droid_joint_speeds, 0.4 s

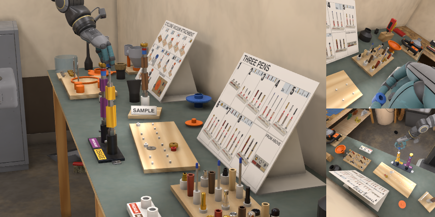R joints 20 22 -33 100 13 20 27, 417 -400 1040, 30 2 -95, 18 -98 3, 5, tips 15 25 90, 15 49 92, 6 37 58. Torso joints 577. Base. Camera 133 -1833 1339, 28 92 -28, 96 -29 -1

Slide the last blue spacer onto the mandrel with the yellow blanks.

[0.01, 0.01, 0.02, 0.02, 0.01, -0.04, -0.01, 1.00, 0.000, 0.000, 0.000, 0.000, 0.000, 0.000, 0.000, 0.000, 0.000, 0.000, 0.000, 0.000, 0.000]
